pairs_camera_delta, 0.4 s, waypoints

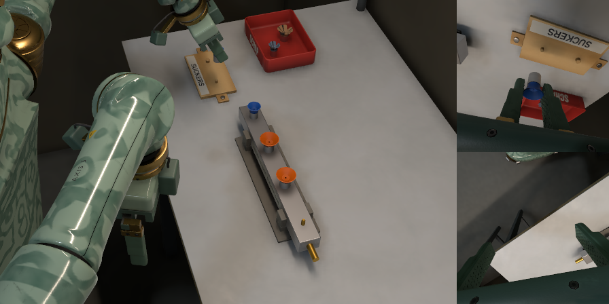R -108 90 896, -1 66 75, 11 -74 66, 110. L -20 -208 1371, 38 48 79, -36 -71 61, 24. Base. Camera 992, 1 -66 -75

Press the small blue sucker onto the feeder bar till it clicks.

R: position x=+0 y=+0 z=+0 | L: position x=+34 y=+45 z=-74 rotation rx=+0.0 ry=+2.9 rz=+3.4 grip=-24 | base forward=+0 left=+0 turn_left=+0.0
